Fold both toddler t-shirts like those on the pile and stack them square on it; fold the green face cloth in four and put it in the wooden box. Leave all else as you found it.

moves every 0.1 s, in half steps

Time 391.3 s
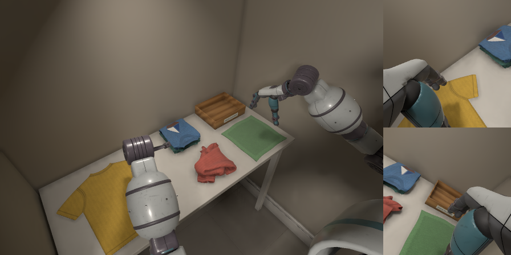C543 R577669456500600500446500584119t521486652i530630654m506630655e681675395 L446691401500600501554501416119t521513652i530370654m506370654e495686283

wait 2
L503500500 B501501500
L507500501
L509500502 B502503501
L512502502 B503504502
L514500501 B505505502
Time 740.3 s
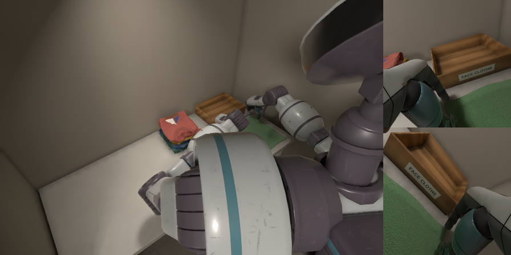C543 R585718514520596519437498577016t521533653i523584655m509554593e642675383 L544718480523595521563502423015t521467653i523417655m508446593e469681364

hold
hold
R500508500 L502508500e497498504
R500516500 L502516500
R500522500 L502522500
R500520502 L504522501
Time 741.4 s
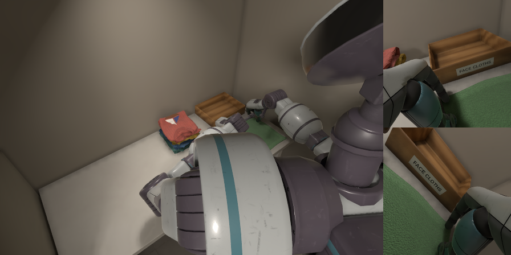C543 R586724514520596519437498577015t521533653i523584655m509554593e641676382 L545724480523595521563502423014t522466653i523417655m508446593e470682363

Ri500499500
Lt500502500
Rt501503500i500498500 Lt500497500i500503500
R502506498t501504500i501496500 L502508498t500496500i501505500
L504506499
R505506497t501504500i501495500 L505506497t500497500i501505500
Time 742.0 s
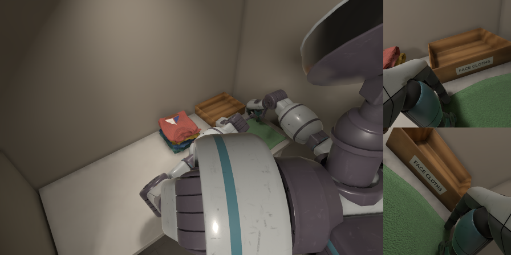C543 R586724514520596519437498577012t521535653i523582655m509554593e641676382 L546724479523595521563502423010t522463653i524420655m508446593e470682363

R505506497 L504506499t499497500i500505500
R505506497t501503500i500495500 L502506498i500505500
R505506497t500503500i500495500 L503506496t500498501i500505500
R505506495t501503500i501495500 L503506496t500497501i501505500
R505506495t501503501i501494500 L505506497t500497500i501505500
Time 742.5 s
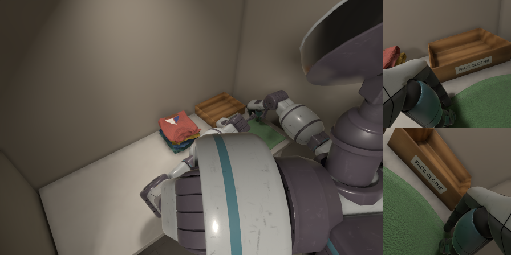C543 R587724512520596519437497577004t521540653i524576655m509554593e642677381 L547724478523595521563502423001t522458653i524428655m508446593e471682362

R505506495t501503501i501494500 L505508497t500496500i501506500
R507506497t501503500i501493499 L505508495t500495500i501506500
R507506497t501505500i501492500 Li500506499
R505506497t500505500i501493500 L503508496t500496500i501506499
Rt500505500i501496500 Lt500495500i500502500
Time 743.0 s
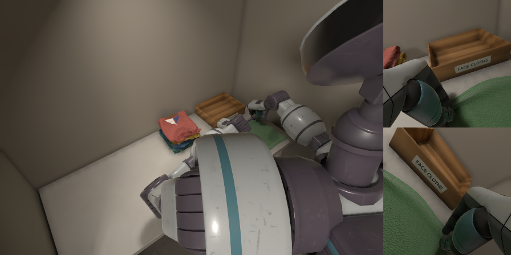C543 R587724512520596519437497577000t521545654i524569656m509554593e643677380 L547724478523595521563502423000t522454654i525433656m508446593e471683362

Rt500506500i500499499 Lt500496500
Rt500506499i500500499 Lt500489496i501511496m500500498
Rt500507499i500501499 Lt502479493i504522492m500501496
Rt501511497i502486496m500500499 Lt502471489i505529488
Rt502520493i504477492m500500496 Lt501470489m500500496
